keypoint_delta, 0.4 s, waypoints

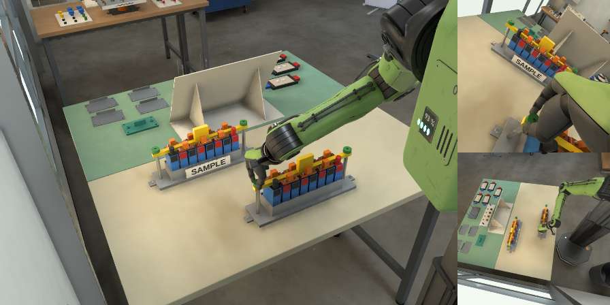R 45 745 850, 0 100 -1, -44 0 90, 7, tips 17 31 124, 16 61 125, 6 45 63, -11 43 56. Base. Camera 879, -3 60 80, 100 4 0

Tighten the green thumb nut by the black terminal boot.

R502500504495500506510500496t504537483i506468482m500500500r500500500 B500500500
